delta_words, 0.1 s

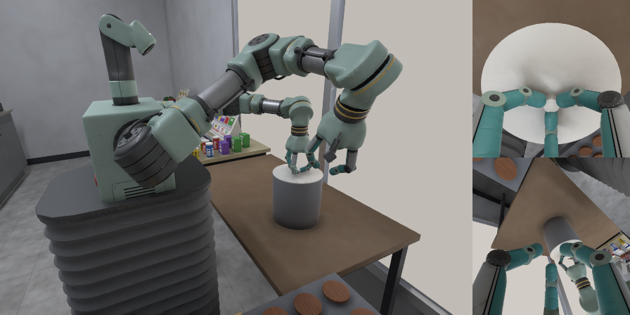R 204 224 555, -3 86 50, -48 -45 75, 28, tips 0 -22 146, 19 11 147, -19 11 147. L 219 394 892, 1 100 1, 100 -1 0, 16, tips 0 16 131, 14 -8 132, -14 -8 132. Base. Camera 589, -1 34 94, 100 3 0

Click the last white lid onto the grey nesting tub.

R right 1 tipaway 0 open 1i500500500m500500500 L left 1 down 13 tipaway 0 close 15t500485490i480512483m520511483 B500500500
